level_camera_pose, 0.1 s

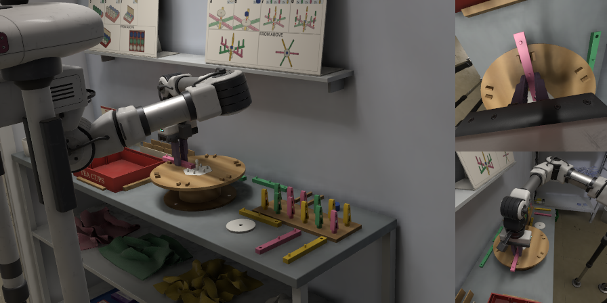R -175 547 1631, 0 100 1, 73 -1 69, 15. Base. Camera 642, -2 31 95, 100 7 0
R456637658500600501573499569015 B500500500

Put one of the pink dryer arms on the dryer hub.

R456637658500600501573499569030
